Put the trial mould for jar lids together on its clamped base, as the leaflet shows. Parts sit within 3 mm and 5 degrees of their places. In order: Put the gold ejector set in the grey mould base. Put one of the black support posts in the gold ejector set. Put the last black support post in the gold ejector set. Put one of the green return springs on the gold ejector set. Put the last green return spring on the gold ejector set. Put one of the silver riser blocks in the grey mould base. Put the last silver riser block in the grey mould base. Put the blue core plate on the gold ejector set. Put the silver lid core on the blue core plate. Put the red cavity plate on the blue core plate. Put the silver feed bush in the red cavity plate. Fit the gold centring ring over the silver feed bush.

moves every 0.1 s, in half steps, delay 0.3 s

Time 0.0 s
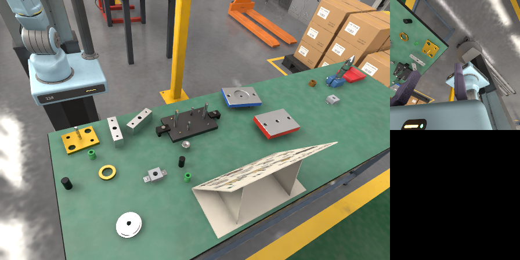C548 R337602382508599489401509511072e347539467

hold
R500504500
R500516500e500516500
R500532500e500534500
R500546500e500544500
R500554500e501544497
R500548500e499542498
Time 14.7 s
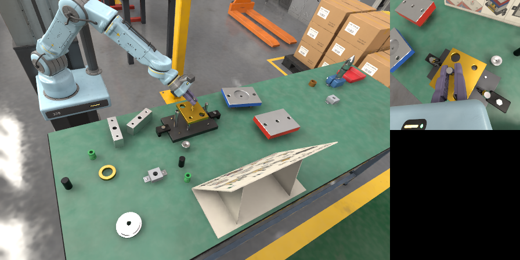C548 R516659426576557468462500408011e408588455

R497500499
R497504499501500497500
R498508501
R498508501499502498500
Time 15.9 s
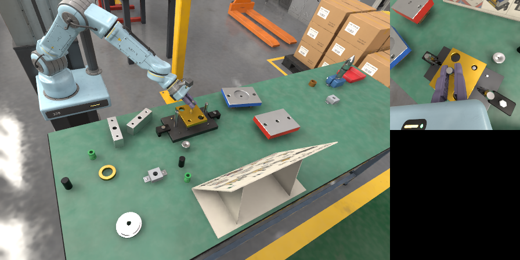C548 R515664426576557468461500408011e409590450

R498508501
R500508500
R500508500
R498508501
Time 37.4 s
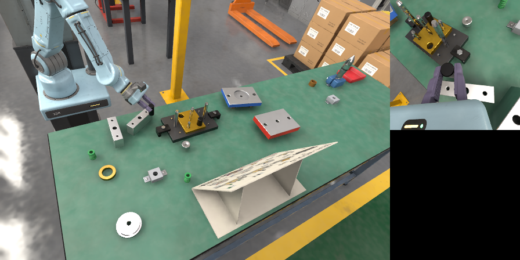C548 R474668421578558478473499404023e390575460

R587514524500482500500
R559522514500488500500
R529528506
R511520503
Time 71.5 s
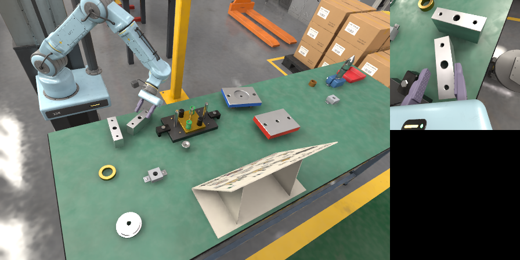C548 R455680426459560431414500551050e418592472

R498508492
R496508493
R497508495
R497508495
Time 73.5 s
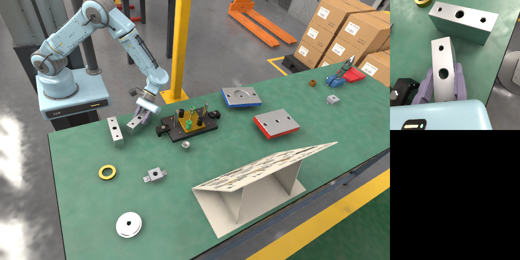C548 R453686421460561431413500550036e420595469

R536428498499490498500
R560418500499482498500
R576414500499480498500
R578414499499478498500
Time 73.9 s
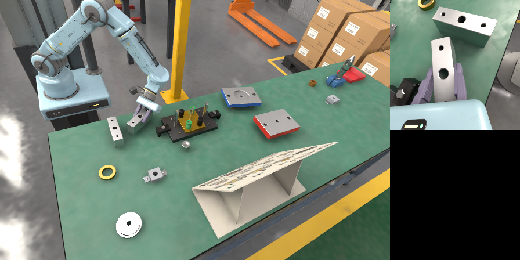C548 R454682420460561431413499549036e418593470

R581416500498476501500
R581422500498474501500
R592432503499472498500
R600446505499468498500
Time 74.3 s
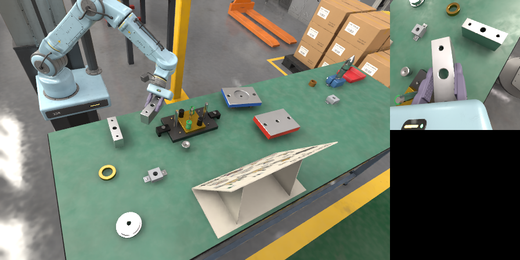C548 R469664420471561426407500536036e416590473

R604470509500464500500
R603490515500462500500
R598498518499460498500
R591500522499460498500
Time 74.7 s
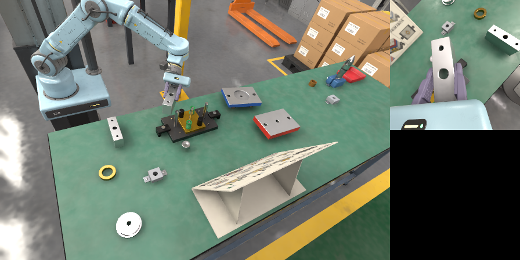C548 R489649421487560421401499516036e419593474

R580502523501460497500
R575506526502460499500
R564508528502462499500
R560512528501464497500
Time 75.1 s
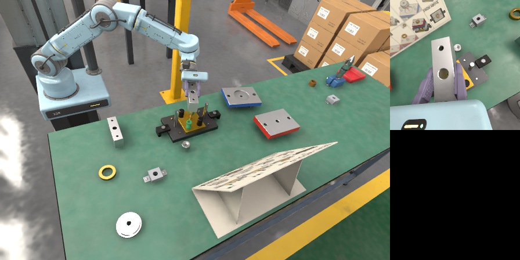C548 R510648424510560421401499487036e426600474

R540520518499474498500
R523528512500484500500
R508520507
hold
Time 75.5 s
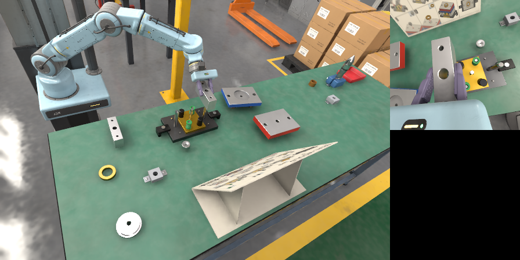C548 R525650430531561427408499460036e429604473

hold
hold
R498498501501500497500
R497500502
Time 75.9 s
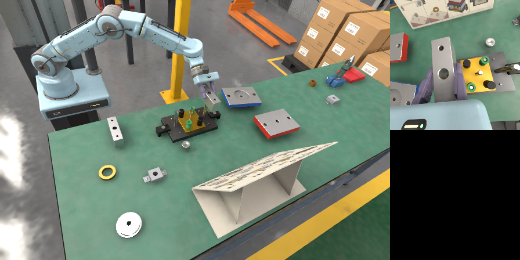C548 R528654431536561429411499454036e430606472

R495504503501500497500
R497506502
R498506501499500498500
R500506500e501502495
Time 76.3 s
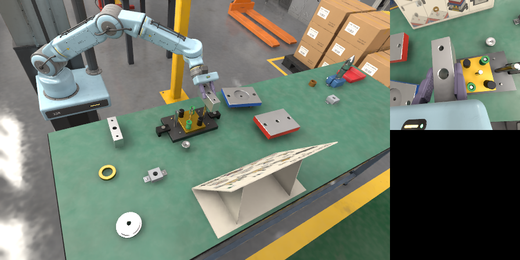C548 R527655432537561430411500454036e429605472

R501508502e503504494
R498508501
R498508501
hold
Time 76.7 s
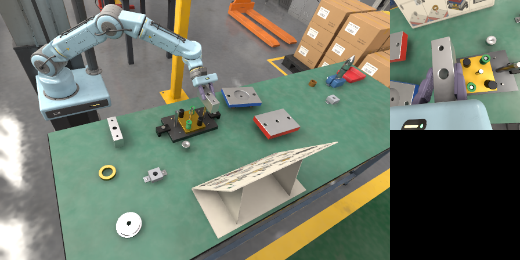C548 R527657432537560429411500454036e429605472

hold
hold
R498516501
R498534501
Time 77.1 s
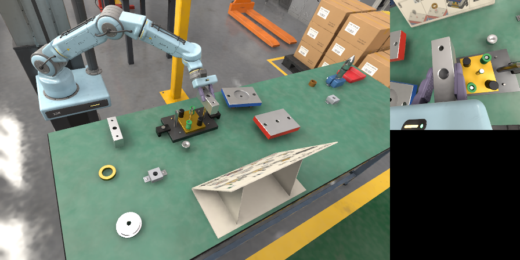C548 R527659432537560429411500454036e430606472

R501548502
R499546503
R498548501
R498548501
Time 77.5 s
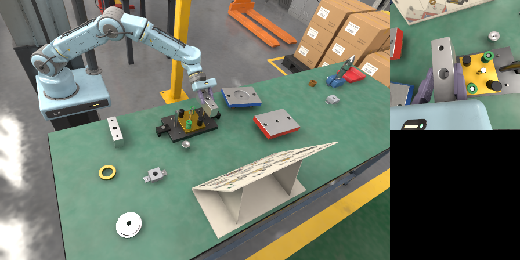C548 R527664432537560429411500454036e431607472

R499540503
R499530503
R500520500
R500514500
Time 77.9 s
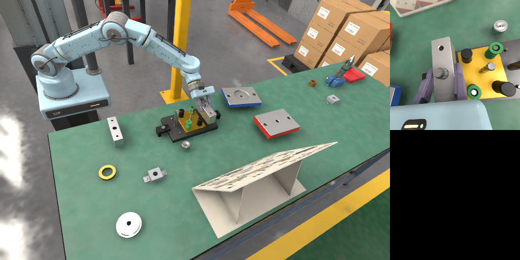C548 R527675432537560429411500454036e433611472

R498510501
R499508503
hold
hold
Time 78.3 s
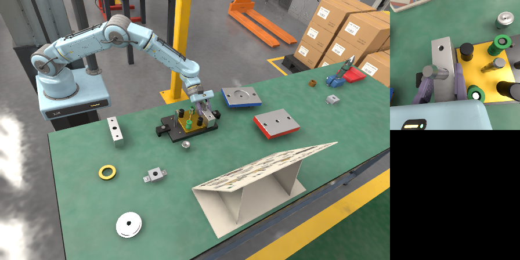C548 R527680432537560429411500454036e435614472

R500500500500502500510
R500500500500502500506
hold
hold
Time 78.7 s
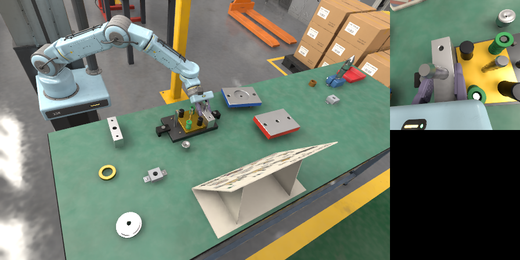C548 R527681432537560429411500454036e435614472

R499498503
R491484512
R480468521
R458462524
R437466522
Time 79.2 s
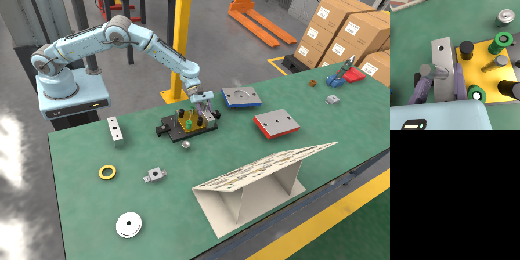C548 R527681432536560429411500454042e435614472

R415478512
R400490502e438428496
R395502494e439436494
R390502494503500501500
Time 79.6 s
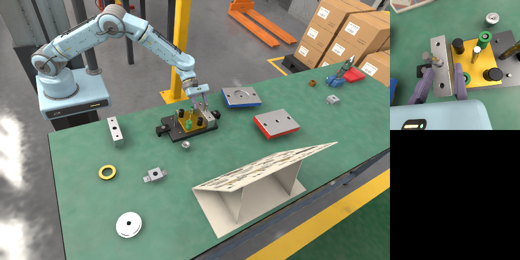C548 R519674436537560429411500454042e429604475

R391500496
R394500492501502502504
R393502490
R393502490
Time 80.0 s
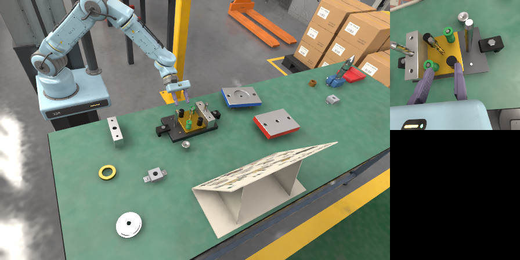C548 R496673436537561430411501454042e415589475

R394500487
R393500483503502501500
R396500479
R397500474501502502504
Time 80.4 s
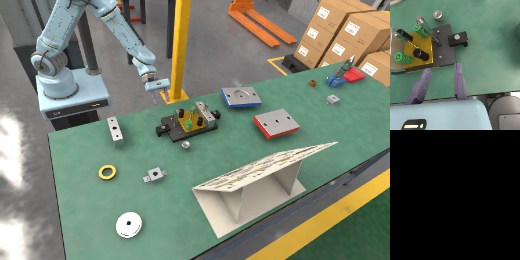C548 R473673435537561430411501454046e402579475

R403500459501502502500
R412500442504502502500
R426502427
R440502417501502502500
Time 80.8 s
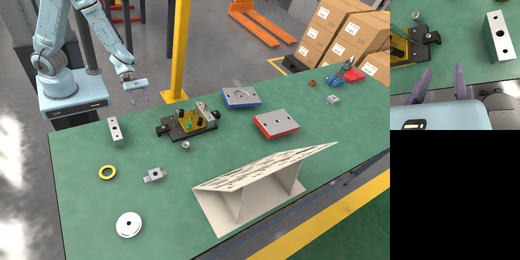C548 R451673431536562430411501455046e389572474

R457510414501502502500
R469522421
R488532447
R501536474502500499500
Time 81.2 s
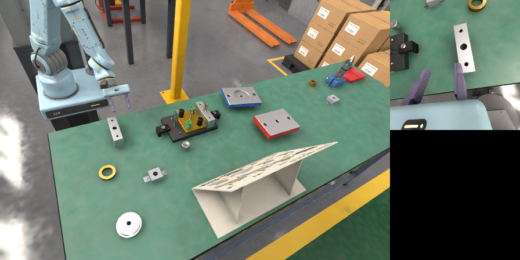C548 R434673416534564431410501456050e380569469

R504524491
R501508497
hold
hold
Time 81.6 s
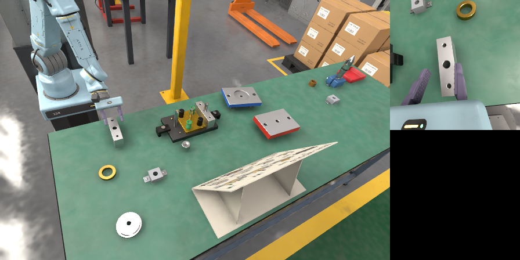C548 R431679404534564431410501456050e384573460

hold
R501504497
R502506496
R503508494499500503500
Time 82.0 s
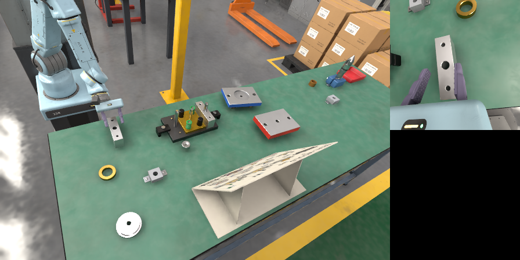C548 R431680403534564431410501456050e385573459

R503508494
R503510494
R504508495
R504508495
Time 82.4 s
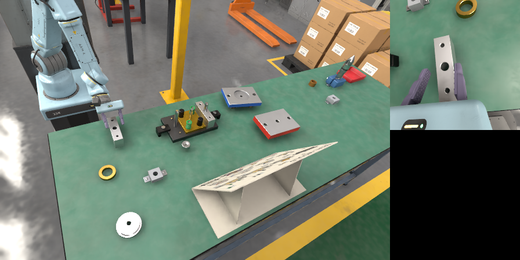C548 R431681402533565431410500456050e386574458

R503508494
R503508494
R503508494
R504508495
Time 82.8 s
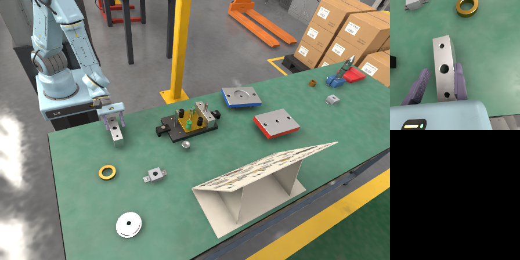C548 R432683401533565431410500456050e388576456

R502508496500502500494
R502508496
R503508494500500500500
hold
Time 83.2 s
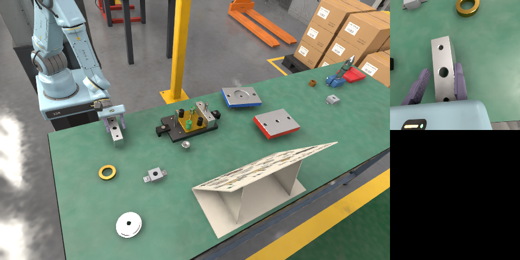C548 R433685400533565431410500457050e390577454

hold
R500500500
R500500500500500500480
hold
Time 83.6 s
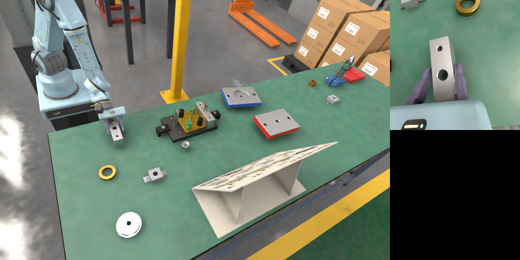C548 R433686399533565431410500457044e391578453

hold
hold
hold
hold
hold
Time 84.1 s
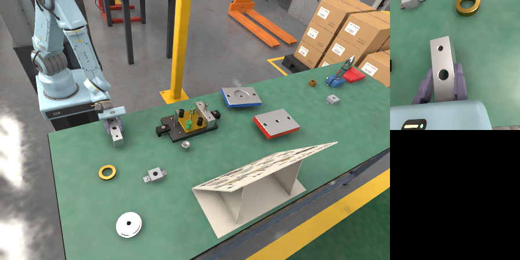C548 R433686399533565431410500457036e391578453

hold
R505478501
R516458504
R544446512
R571446519499498498500
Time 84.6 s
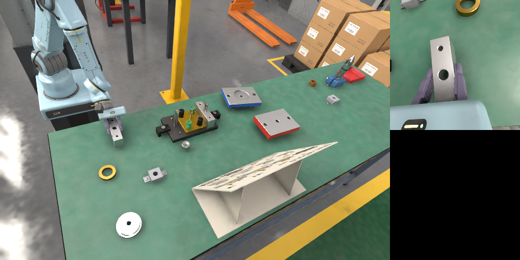C548 R433686399532565431410499457036e391578453

R590448524
R593450525
R593452525500498500500
R593450525
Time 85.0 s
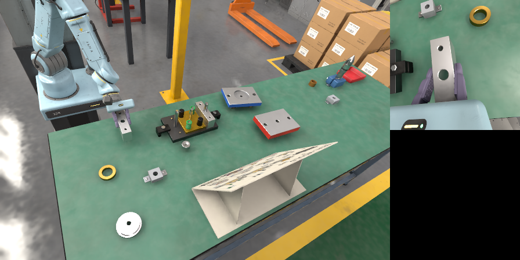C548 R444676402533564431410499456036e389575461

R591452526499498498500
R590454524
R591452526
R590452524501498497500
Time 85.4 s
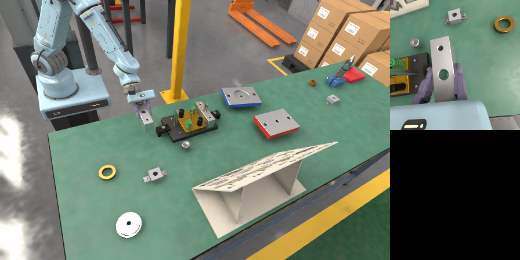C548 R465666407534564431410499456036e394576467

R587454524
R585460523
R558484517500498500500
R533506509
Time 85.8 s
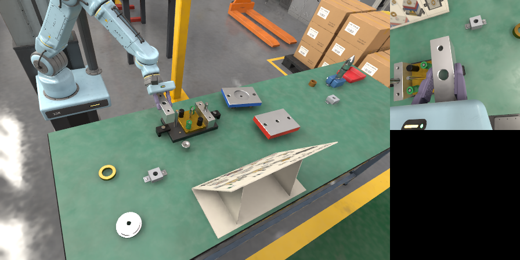C548 R484656412535564432411500455036e400579469

R511510503
hold
hold
hold
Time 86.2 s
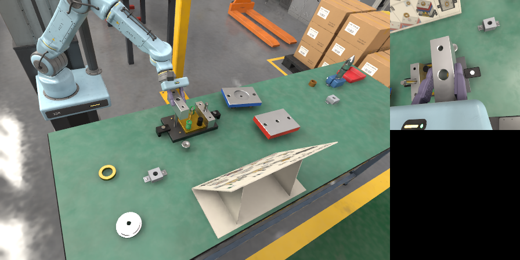C548 R496654415535564432411500454036e407584469

hold
R497500499
R497504499
R497506499
R498506501
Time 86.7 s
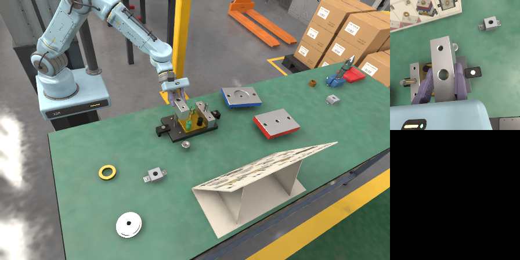C548 R496655415535564432411500454036e408584469

R498506501
R498506501
R500506500
R500506500
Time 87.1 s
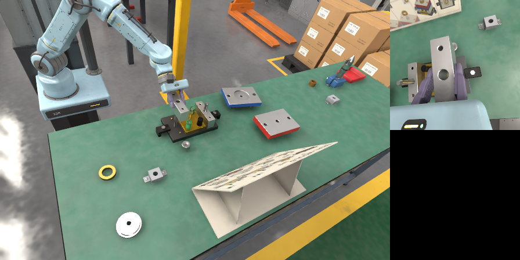C548 R495657415535564432411500454036e408584469

hold
R498500501
R498498501
hold
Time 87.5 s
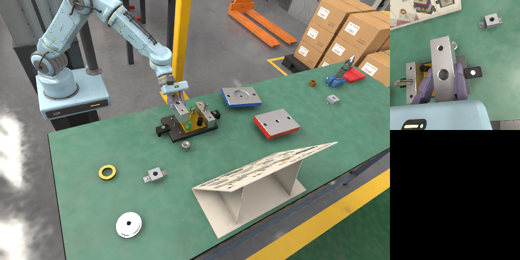C548 R495659415535564432411500454036e409585469

R498500501
R498516501
R498534501
R500544500
R498546501
R498550501
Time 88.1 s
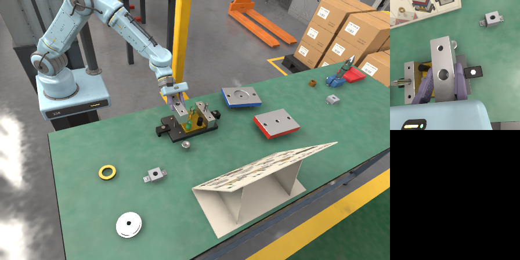C548 R495661415535564432411500454036e410585469

R497548499
R498540501
R498528501
R497520499
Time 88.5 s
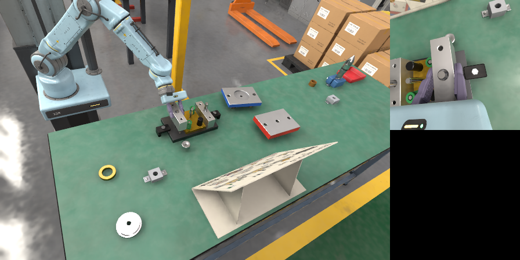C548 R495672415535564432411500454036e415589469

R497514499
R497510499
R497508499
R497504499
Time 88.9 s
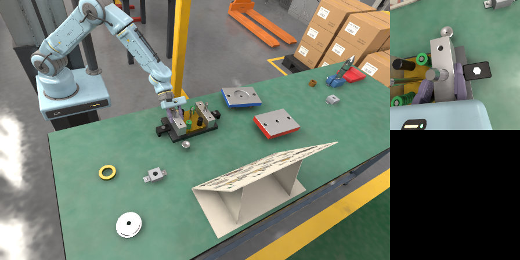C548 R495679415535564432411500454036e418593469

hold
hold
R498498501
hold
